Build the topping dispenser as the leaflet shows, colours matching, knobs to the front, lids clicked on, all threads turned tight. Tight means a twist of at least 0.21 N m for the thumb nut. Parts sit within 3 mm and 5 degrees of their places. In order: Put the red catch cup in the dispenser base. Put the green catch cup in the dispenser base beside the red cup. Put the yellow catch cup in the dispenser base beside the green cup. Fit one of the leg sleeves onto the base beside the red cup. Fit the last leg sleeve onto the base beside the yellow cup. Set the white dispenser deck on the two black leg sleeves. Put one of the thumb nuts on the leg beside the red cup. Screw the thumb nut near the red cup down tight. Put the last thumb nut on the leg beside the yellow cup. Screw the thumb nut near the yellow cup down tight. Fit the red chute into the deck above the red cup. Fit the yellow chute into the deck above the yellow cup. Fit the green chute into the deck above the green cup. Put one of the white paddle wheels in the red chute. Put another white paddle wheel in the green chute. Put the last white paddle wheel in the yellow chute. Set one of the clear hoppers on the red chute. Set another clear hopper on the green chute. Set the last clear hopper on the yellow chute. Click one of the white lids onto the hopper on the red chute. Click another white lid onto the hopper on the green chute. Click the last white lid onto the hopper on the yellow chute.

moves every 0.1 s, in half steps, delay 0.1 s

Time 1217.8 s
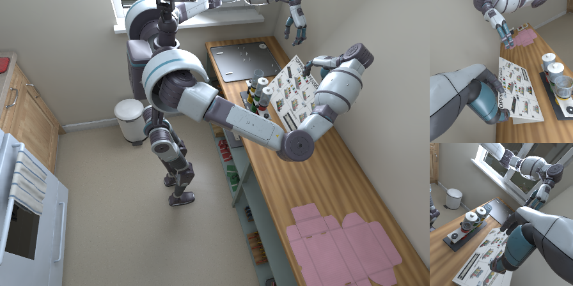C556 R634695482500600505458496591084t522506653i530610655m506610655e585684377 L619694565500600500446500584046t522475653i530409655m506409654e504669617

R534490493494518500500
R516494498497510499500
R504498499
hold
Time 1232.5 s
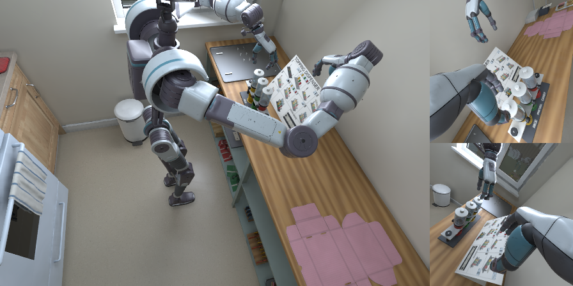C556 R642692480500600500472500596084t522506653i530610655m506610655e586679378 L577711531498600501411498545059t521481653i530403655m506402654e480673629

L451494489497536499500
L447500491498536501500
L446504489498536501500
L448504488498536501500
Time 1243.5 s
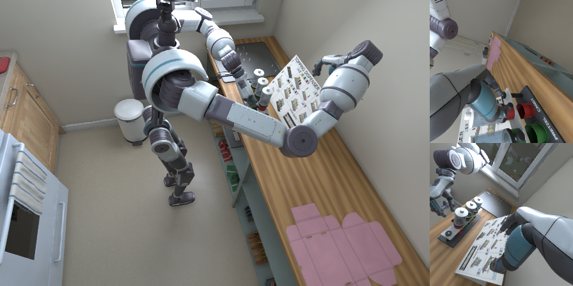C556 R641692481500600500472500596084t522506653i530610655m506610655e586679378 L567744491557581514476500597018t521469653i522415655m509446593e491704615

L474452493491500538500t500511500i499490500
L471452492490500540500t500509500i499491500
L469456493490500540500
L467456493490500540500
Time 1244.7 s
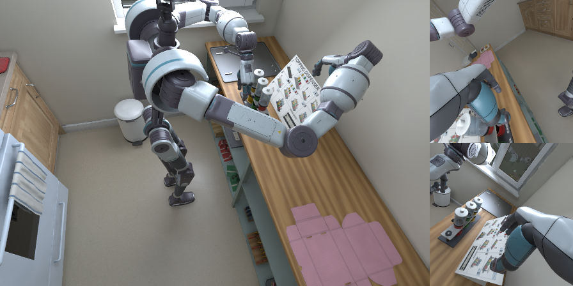C556 R641692481500600500472500596084t522506653i530610655m506610655e586680378 L550726487500600500475500597038t521482653i521402655m509446593e501686616

hold
hold
hold
hold
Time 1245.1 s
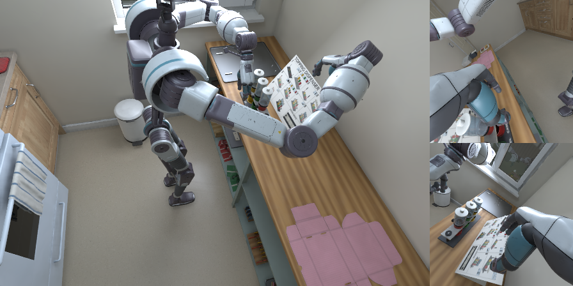C556 R641693481500600500472500596084t522506653i530610655m506610655e586680378 L550726487500600500475500597038t521482653i521402655m509446593e500686616

hold
hold
hold
hold
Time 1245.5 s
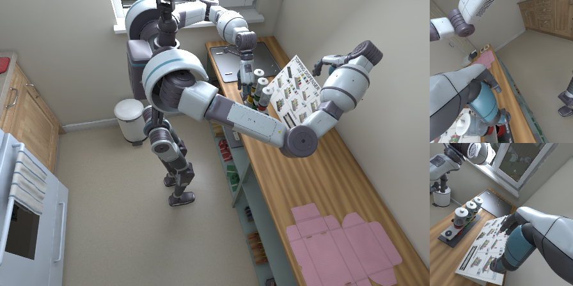C556 R641693481500600500472500596084t522506653i530610655m506610655e586680378 L550726487500600500475500597038t521482653i521402655m509446593e500686616

done
